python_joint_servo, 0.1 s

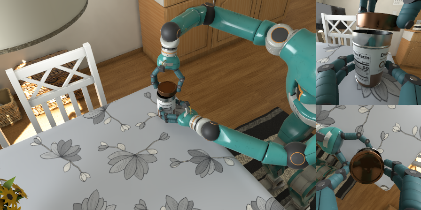R joints 86 91 -39 98 -83 91 -99, 543 -379 153, 16 9 -98, 64 -77 3, 78, tips 0 -52 145, 12 43 146, -12 43 146. L joints 87 -1 -44 54 -86 25 -148, 552 -350 60, 18 -97 -17, -98 -19 0, 67, tips 0 47 145, 12 -38 147, -12 -37 147. Torso joints 334. Camera 1017 413 959, -34 -63 -70, -86 51 -5
right.servo_j([1.507, 1.592, -0.688, 1.702, -1.453, 1.596, -1.736])
right.gripper.move(0.078)
right.move_thumb(0.000, -0.052, 0.145)
right.move_index(0.012, 0.043, 0.146)
right.move_middle(-0.012, 0.043, 0.146)
left.servo_j([1.517, -0.013, -0.773, 0.946, -1.499, 0.428, -2.580])
left.gripper.move(0.067)
left.move_thumb(0.000, 0.047, 0.145)
left.move_index(0.012, -0.038, 0.147)
left.move_middle(-0.012, -0.037, 0.147)
torso.move(0.334)

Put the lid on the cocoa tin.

right.servo_j([1.467, 1.619, -0.674, 1.738, -1.461, 1.514, -1.725])
right.gripper.move(0.063)
right.move_thumb(0.000, -0.035, 0.145)
right.move_index(0.012, 0.030, 0.145)
right.move_middle(-0.012, 0.031, 0.145)
left.servo_j([1.518, -0.013, -0.772, 0.945, -1.499, 0.428, -2.581])
left.gripper.move(0.053)
left.move_thumb(0.000, 0.033, 0.144)
left.move_index(0.012, -0.027, 0.145)
left.move_middle(-0.012, -0.027, 0.145)
